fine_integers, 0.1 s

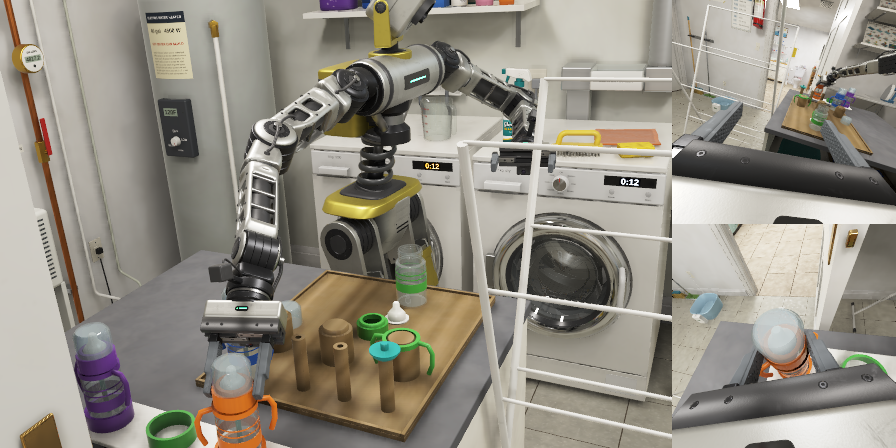R 315 -893 126, 35 -72 -59, -89 -45 2, 57. L 375 -16 196, 31 -95 -1, -95 -31 0, 110. Base. Camera 920 -1443 655, -56 75 -36, 82 57 -8
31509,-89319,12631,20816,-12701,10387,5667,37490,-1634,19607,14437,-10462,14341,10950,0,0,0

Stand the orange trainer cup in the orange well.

32091,-89288,12130,20872,-12787,10585,4658,37552,-1730,19569,14464,-10475,14320,10950,3,-3,3
